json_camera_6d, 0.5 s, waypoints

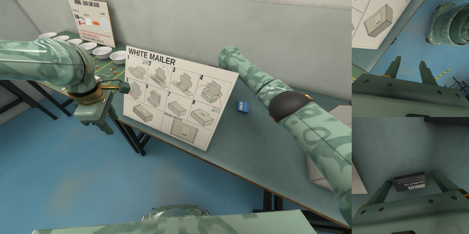R 220 -115 656, 2 61 79, 27 -77 59, 110. L -213 22 400, 0 60 80, 5 80 -60, 50. Base. Camera 468, 0 -60 -80
{"right": {"position": [0.220, -0.115, 0.656], "rotation": [-0.963, -0.203, 0.175, 0.268, -0.765, 0.586], "gripper": 0.110}, "left": {"position": [-0.213, 0.022, 0.400], "rotation": [0.999, -0.042, 0.035, 0.054, 0.796, -0.603], "gripper": 0.050}, "base": [0.000, 0.000, 0.000]}

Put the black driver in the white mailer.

{"right": {"position": [0.221, -0.114, 0.658], "rotation": [-0.963, -0.204, 0.174, 0.268, -0.767, 0.584], "gripper": 0.070}, "left": {"position": [-0.212, 0.022, 0.399], "rotation": [0.999, -0.042, 0.035, 0.054, 0.796, -0.603], "gripper": 0.050}, "base": [0.000, 0.000, 0.000]}
